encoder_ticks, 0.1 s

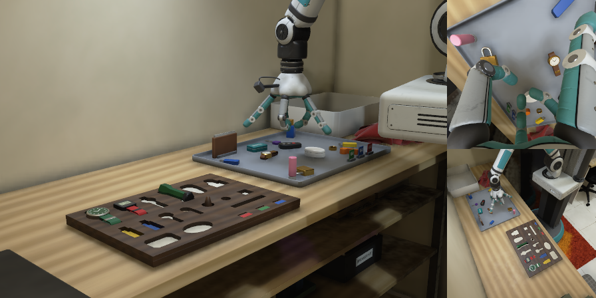R joints 19 28 117 0 35 65, 500 -148 881, 0 0 -100, 10 -99 0, 29, tips 0 -24 133, 110 -36 131, 13 18 132, -12 17 132, -110 -36 131. Torso joints 680. Base. Camera -108 1140 1179, 52 -82 -24, -85 -53 -1
2262,2372,3379,2052,2443,2789,29,0,-24,133,110,-36,131,13,18,132,-12,17,132,-110,-36,131,680,0,0,2048

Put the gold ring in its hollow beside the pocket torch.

2318,2385,3366,2049,2438,2833,25,0,-22,133,114,-37,127,13,19,132,-13,18,133,-114,-37,127,680,0,0,2048
